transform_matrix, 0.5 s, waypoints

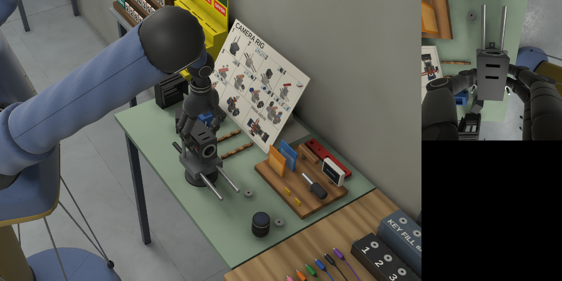R 609 -21 189, -1 -1 -100, -94 -35 1, 52, tips 0 -37 176, 15 37 178, -15 37 178. Base. Camera 407 -1204 1342, 14 70 -70, 98 -20 -1
matrix: 0.353 -0.936 -0.005 0.609 -0.936 -0.353 -0.009 -0.021 0.006 0.008 -1.000 0.189; gripper: 0.052; thumb: 0.000 -0.037 0.176; index: 0.015 0.037 0.178; middle: -0.015 0.037 0.178
base: 0.000 0.000 0.000

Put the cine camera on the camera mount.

matrix: 0.361 -0.933 -0.005 0.608 -0.933 -0.361 0.000 -0.020 -0.002 0.004 -1.000 0.178; gripper: 0.037; thumb: 0.000 -0.008 0.167; index: 0.015 0.014 0.172; middle: -0.015 0.014 0.172
